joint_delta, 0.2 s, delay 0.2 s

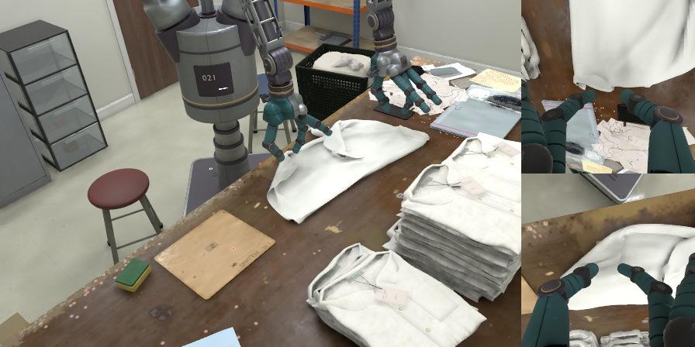R joints -51 75 -19 92 10 27 -91, 543 276 858, 1 3 -100, -58 82 2, 42, tips 0 -36 232, 37 165 206, 0 34 235, -37 164 206. L joints 54 34 -14 121 -42 -8 17, 322 716 868, 20 17 -96, -74 -62 -26, 52, tips 0 42 232, 37 -164 206, 0 -39 234, -37 -164 207. Torso joints 228. Camera 1999 247 1851, -80 -4 -60, 2 99 -10

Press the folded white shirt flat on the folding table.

R493514496489511503524499t500500500i500500500m500500500r500500500 L478513471512515475491499t500500500i500500500m500500500r500501500
